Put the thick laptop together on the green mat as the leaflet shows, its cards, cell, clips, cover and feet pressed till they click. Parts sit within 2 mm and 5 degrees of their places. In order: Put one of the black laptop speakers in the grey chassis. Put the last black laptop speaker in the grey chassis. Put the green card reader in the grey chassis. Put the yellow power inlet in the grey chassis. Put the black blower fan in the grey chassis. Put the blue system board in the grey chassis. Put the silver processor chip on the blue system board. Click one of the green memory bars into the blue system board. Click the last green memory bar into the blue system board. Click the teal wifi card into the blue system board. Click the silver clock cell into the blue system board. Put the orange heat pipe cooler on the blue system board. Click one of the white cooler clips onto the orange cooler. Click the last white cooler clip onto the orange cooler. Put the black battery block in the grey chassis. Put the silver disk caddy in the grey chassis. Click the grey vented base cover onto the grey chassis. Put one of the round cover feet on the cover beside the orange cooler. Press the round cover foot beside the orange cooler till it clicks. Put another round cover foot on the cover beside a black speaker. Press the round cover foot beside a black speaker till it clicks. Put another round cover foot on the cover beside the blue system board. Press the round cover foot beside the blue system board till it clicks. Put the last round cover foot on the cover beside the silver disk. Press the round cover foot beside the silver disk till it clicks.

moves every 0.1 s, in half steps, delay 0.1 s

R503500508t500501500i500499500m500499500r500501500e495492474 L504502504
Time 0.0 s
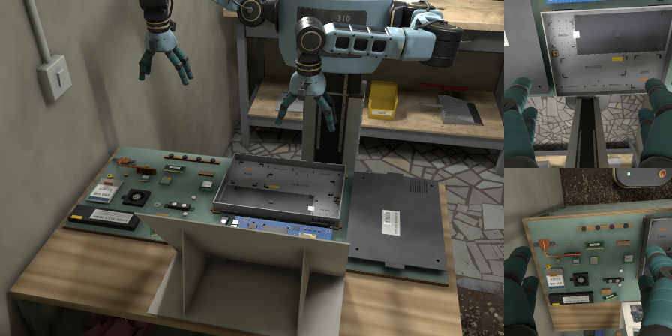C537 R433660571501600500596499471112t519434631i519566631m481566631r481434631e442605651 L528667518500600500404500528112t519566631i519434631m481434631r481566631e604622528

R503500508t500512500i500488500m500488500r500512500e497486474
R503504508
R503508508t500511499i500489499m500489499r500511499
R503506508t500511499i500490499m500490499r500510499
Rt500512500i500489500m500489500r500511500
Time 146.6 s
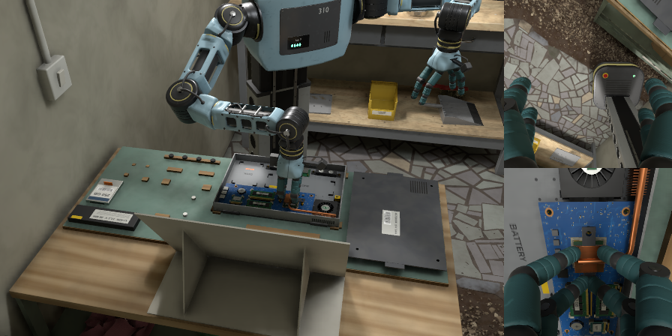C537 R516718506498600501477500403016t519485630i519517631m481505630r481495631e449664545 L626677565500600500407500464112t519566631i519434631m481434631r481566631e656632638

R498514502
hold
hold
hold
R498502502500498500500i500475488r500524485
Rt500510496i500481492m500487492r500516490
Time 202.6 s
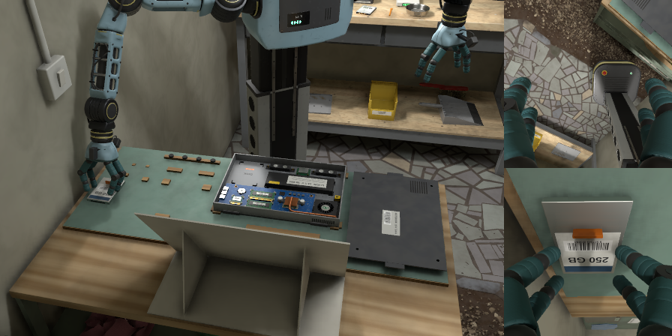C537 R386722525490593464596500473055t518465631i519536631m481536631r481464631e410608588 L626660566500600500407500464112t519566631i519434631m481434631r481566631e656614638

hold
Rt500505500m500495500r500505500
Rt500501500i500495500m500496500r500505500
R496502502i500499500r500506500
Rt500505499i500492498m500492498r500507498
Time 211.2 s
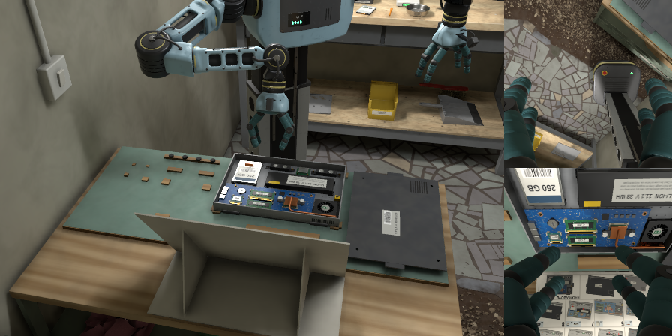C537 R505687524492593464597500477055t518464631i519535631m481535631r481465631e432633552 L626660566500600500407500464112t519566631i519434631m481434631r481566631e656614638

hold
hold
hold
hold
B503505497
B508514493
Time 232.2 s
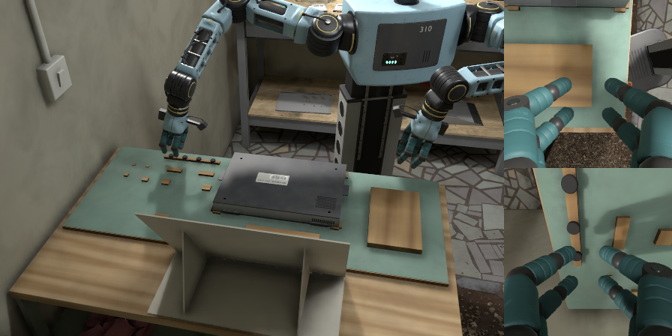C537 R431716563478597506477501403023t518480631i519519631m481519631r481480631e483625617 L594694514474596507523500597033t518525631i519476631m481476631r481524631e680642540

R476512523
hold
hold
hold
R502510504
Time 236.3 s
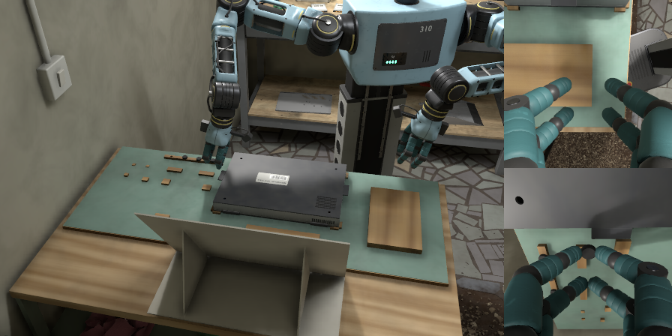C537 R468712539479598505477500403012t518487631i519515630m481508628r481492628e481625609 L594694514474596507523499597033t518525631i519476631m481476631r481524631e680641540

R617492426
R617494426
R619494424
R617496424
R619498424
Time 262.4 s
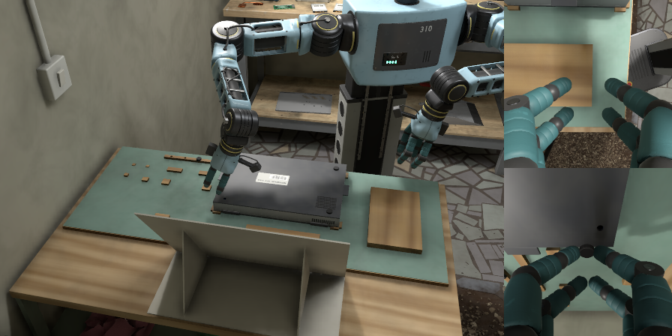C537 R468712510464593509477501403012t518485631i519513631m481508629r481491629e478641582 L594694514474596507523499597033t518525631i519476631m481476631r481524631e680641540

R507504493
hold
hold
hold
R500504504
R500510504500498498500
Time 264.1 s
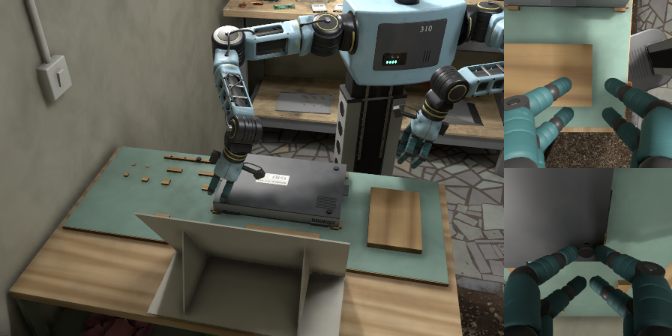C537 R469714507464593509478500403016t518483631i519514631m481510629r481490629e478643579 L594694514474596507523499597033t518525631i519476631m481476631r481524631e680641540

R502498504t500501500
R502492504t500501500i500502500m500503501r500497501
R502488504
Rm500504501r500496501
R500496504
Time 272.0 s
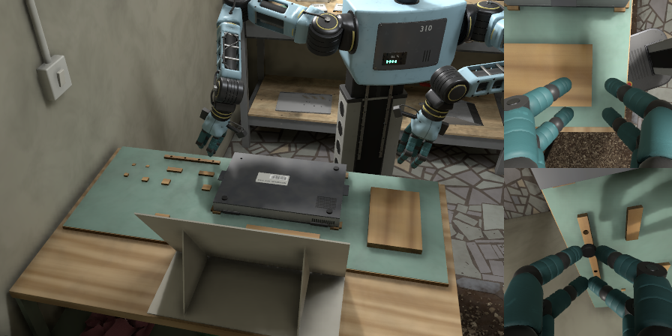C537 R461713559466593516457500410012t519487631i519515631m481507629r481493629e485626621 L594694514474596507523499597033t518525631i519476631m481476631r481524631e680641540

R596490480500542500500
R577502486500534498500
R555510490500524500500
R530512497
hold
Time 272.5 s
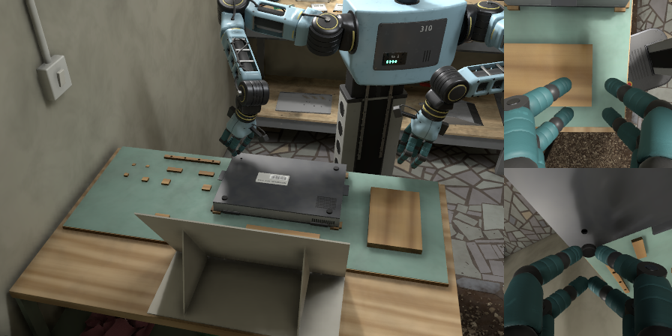C537 R480711555472593525433500426012t519487631i519515631m481507629r481493629e481629613 L594694514474596507523499597033t518525631i519476631m481476631r481524631e680641540

R504504504500502498500
hold
hold
hold
R498504502
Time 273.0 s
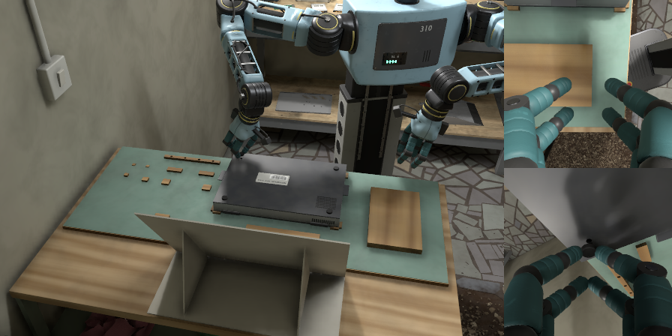C537 R482712555473593526431500427012t519487631i519515631m481507629r481493629e481630612 L594694514474596507523499597033t518525631i519476631m481476631r481524631e680641540

R498510502
R498512502
R500510502
hold
hold
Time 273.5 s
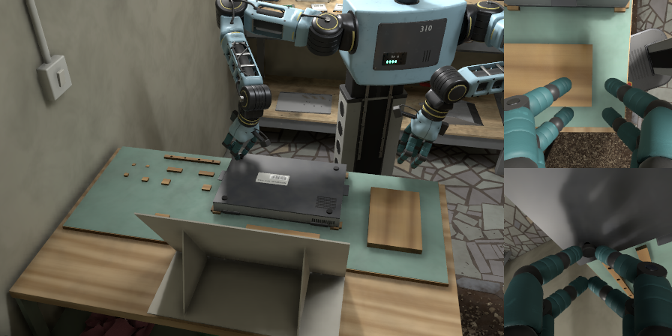C537 R481714554473593526431500427012t519487631i519515631m481507629r481493629e480630611 L594694514474596507523499597033t518525631i519476631m481476631r481524631e680641540

hold
Rt500504499i500493497
Rt500501500i500497499m500499500r500501500
Rt500499500i500501500m500501500r500499500
Rt500497500i500503500m500503500r500497500
Rt500497500i500504500m500504500r500496500
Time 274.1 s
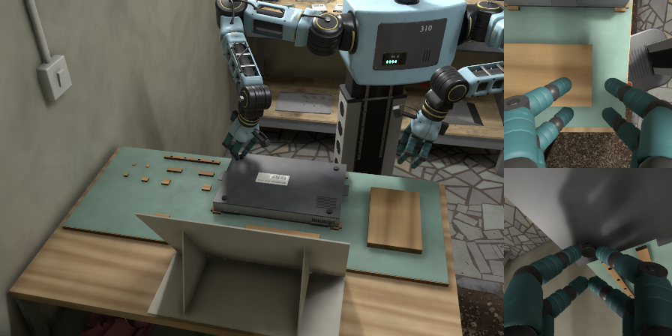C537 R481714554473593526431500427014t519486631i519516631m481508629r481492629e480630611 L594694514474596507523499597033t518525631i519476631m481476631r481524631e680641540

hold
Ri500500499m500505501r500495501
Rt500499500i500499500m500505502r500495502
Rm500505502r500495502
R500496504m500504501r500496501e492516483
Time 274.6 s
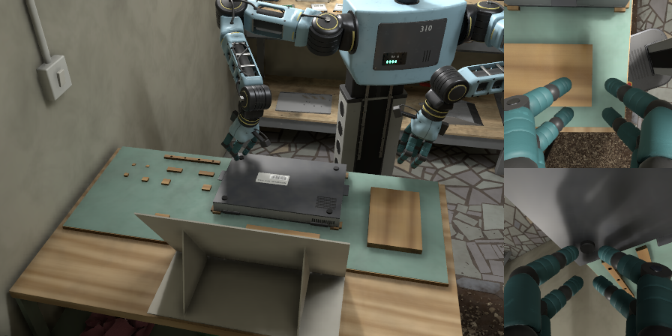C537 R481714554473593526431500427019t519483631i519518631m481514630r481486630e480630611 L594694514474596507523499597033t518525631i519476631m481476631r481524631e680641540

R500490504
Rr500498500
hold
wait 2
Rt500506500i500495500m500496500r500505500
hold
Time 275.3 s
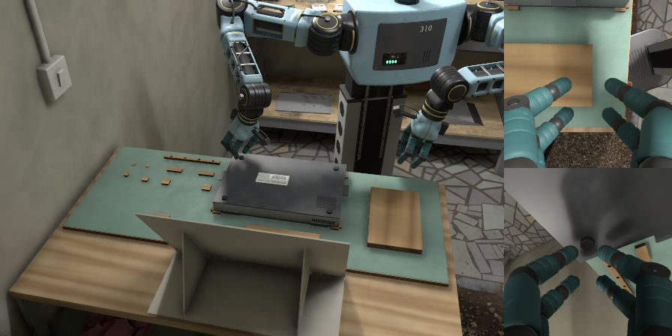C537 R481713554473593525431500427019t519483631i519518631m481517631r481483631e481631612 L594694514474596507523499597033t518525631i519476631m481476631r481524631e680641540

Rt500506500i500495500m500496500
Rt500506500i500495500m500496500r500505500
Rt500506500i500495500m500496500r500505500
Rt500506500i500495500m500496500r500505500
Ri500495500m500496500r500505500
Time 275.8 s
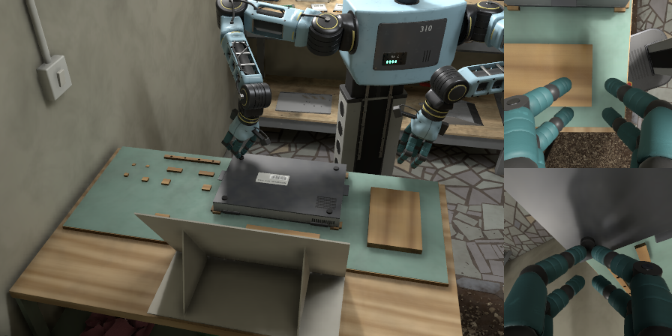C537 R481713554473593526431500427003t519492631i519511631m481511631r481489631e481631612 L594694514474596507523499597033t518525631i519476631m481476631r481524631e680641540

Rt500501499i500495500m500496500r500505500
Rt500501499m500496500
Rt500503499i500497499m500499500r500501500
R502504504t500506498i500494497m500496498r500505498
R502508504
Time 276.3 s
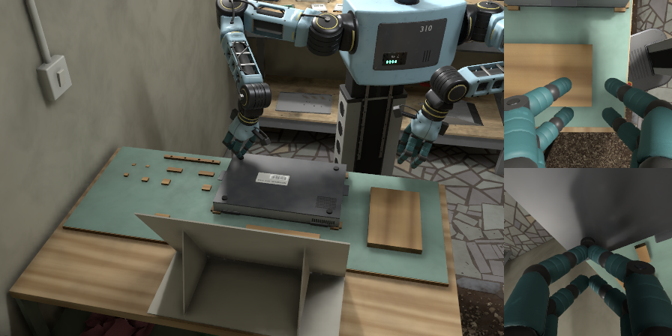C537 R481713554473593526431500427000t519493632i519507632m481508631r481494632e481631612 L594694514474596507523499597033t518525631i519476631m481476631r481524631e680641540

R500514504m500495498r500505497
R500518502t500506498i500492497m500495498r500506497
R500520502t500506497i500491496m500494497r500506497
Rt500507497m500493497r500507497
R498514502i500490496
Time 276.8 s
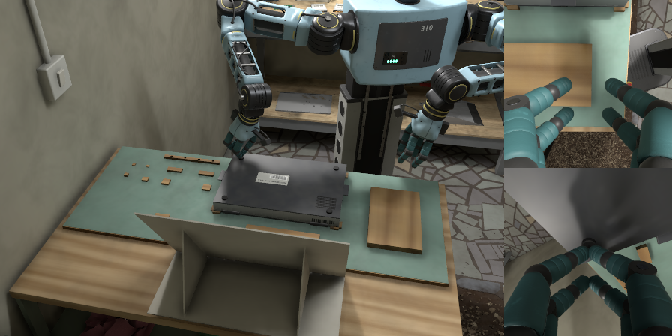C537 R482713554473593525431500427000t518495631i519508631m481507631r481495631e480631612 L594694514473596507523500597033t518525631i519476631m481476631r481524631e680641540

R498504502
R498500502
hold
hold
hold
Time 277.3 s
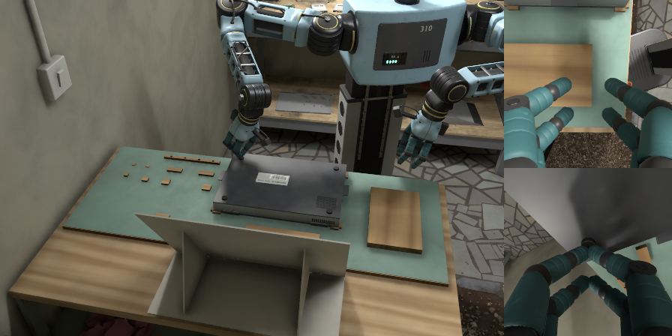C537 R481713554474593525431500427000t518494632i519507631m481507631r481495631e481631612 L594694514474596507523499597033t518525631i519476631m481476631r481524631e680641540

R497476506i500492496m500494497r500506497
R491448511t501500499i500499498m500501499r500499499
R476418525t500485500i500513500m500514500r500485500
R460404542t500476500i500522500m500522501r500476501e519494548
R444400558t500478500i500521501m500520501r500478501
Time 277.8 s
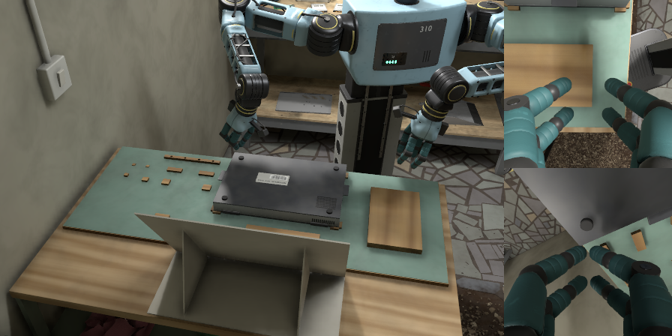C537 R479704556473593525432500427010t518487631i519513631m481514631r481488631e482629616 L594694514474596507523499597033t518525631i519476631m481476631r481524631e680641540

R436406567i500514500m500513500r500486500
R442422560
R453442549
R471464531
hold
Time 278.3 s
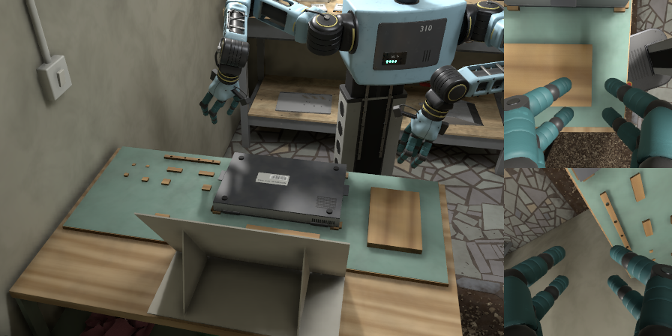C537 R468687567474593525432500427045t518469631i519530631m481530631r481470631e491626632 L594694514474596507523499597033t518525631i519476631m481476631r481524631e680641540

hold
hold
hold
hold
hold
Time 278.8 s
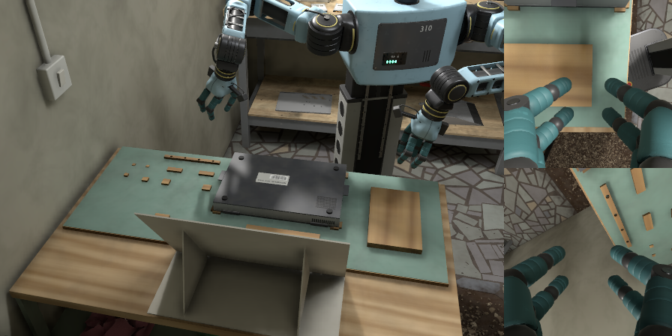C537 R467686568473593525431500427045t518469631i519531631m481531631r481470631e492626633 L594694514474596507523499597033t518525631i519476631m481476631r481524631e680641540

hold
hold
hold
hold
hold
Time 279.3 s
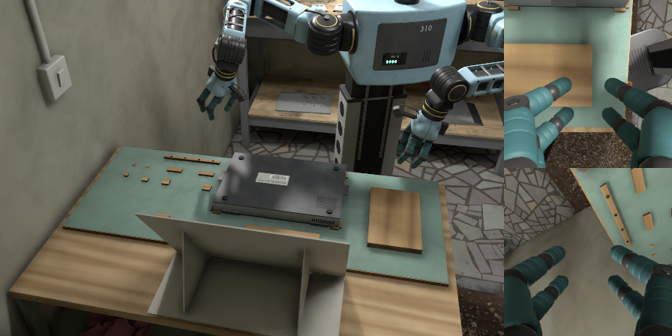C537 R467686568473593526431500427045t518469631i519531631m481531631r481470631e492626633 L594694514474596507523499597033t518525631i519476631m481476631r481524631e680641540

done
